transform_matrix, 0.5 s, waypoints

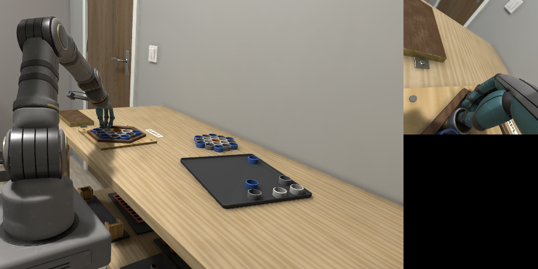R 378 459 26, 5 3 -100, 79 61 6, 7, tips 12 30 105, 18 49 105, 3 50 105. Base. Camera -71 -665 374, 60 75 -28, 79 -60 10
matrix: -0.607 0.794 0.049 0.378 0.795 0.606 0.033 0.459 -0.004 0.059 -0.998 0.026; gripper: 0.007; thumb: 0.012 0.030 0.105; index: 0.018 0.049 0.105; middle: 0.003 0.050 0.105
base: 0.000 0.000 0.000

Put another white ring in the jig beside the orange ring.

matrix: -0.572 0.819 0.052 0.383 0.821 0.571 0.030 0.444 -0.004 0.060 -0.998 0.053; gripper: 0.010; thumb: 0.012 0.028 0.105; index: 0.018 0.051 0.105; middle: 0.003 0.051 0.105
